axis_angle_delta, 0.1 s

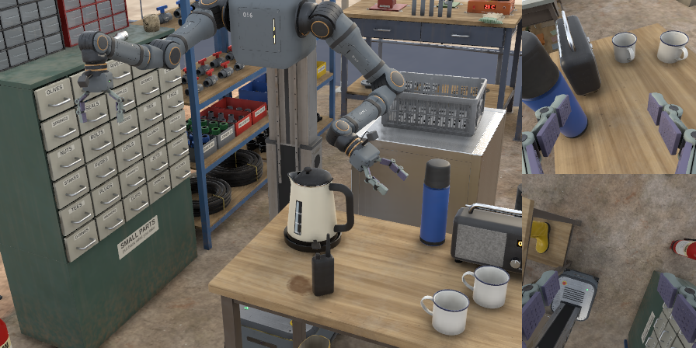R 706 -223 1273, 18 10 -98, 27 -96 -5, 106. L 387 565 1080, 22 85 -47, 95 -30 -9, 88. Camera 2048 1053 1941, -79 -44 -43, -47 88 -4

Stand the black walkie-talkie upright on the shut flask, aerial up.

right position: 0.0 0.0 0.0; rotation: 0.90 0.43 0.06 0.1
left position: 8.2 -1.9 3.2; rotation: -0.41 0.43 -0.80 16.2; gripper: 8.8
